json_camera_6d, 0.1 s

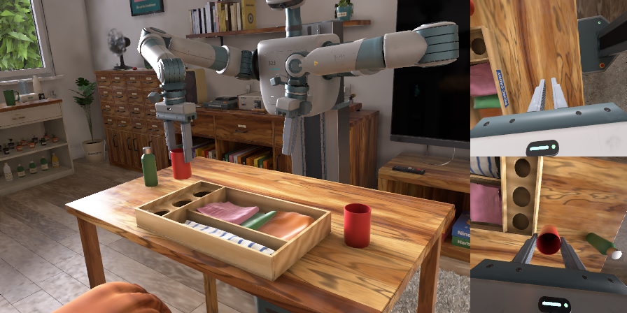R -168 0 1206, 6 96 28, -76 -13 63, 58. L 165 -21 1205, -7 92 38, 64 -25 73, 16. Base. Camera 460, -6 -96 -28
{"right": {"position": [-0.168, 0.000, 1.206], "rotation": [-0.642, 0.253, -0.724, -0.764, -0.132, 0.632], "gripper": 0.058}, "left": {"position": [0.165, -0.021, 1.205], "rotation": [-0.767, -0.293, 0.571, 0.638, -0.253, 0.727], "gripper": 0.016}, "base": [0.000, 0.000, 0.000]}

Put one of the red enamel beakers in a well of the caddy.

{"right": {"position": [-0.142, -0.002, 1.174], "rotation": [-0.640, 0.252, -0.726, -0.766, -0.132, 0.630], "gripper": 0.055}, "left": {"position": [0.165, -0.021, 1.204], "rotation": [-0.767, -0.293, 0.570, 0.638, -0.253, 0.728], "gripper": 0.016}, "base": [0.000, 0.000, 0.000]}
